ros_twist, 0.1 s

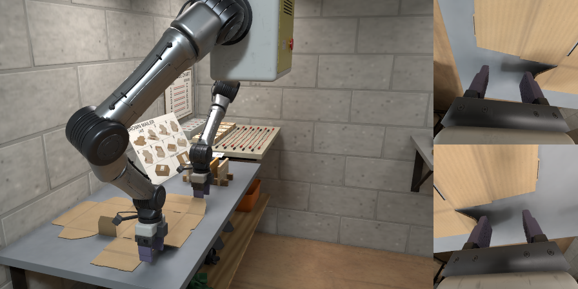R 254 -213 41, 0 -2 -100, 1 -100 2, 60. L 248 221 40, 0 3 -100, 1 -100 -3, 60. Base. Camera -247 1085 639, 31 -91 -27, -95 -32 -1

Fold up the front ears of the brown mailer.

right_twist: {linear: {x: -0.006, y: 0.082, z: 0.073}, angular: {x: 0.00, y: 0.00, z: 0.00}}
right_gripper: {position: 0.060}
left_twist: {linear: {x: 0.007, y: -0.078, z: 0.074}, angular: {x: 0.00, y: 0.00, z: 0.00}}
left_gripper: {position: 0.060}
cmd_vel: {linear: {x: 0.000, y: 0.000}, angular: {z: 0.00}}
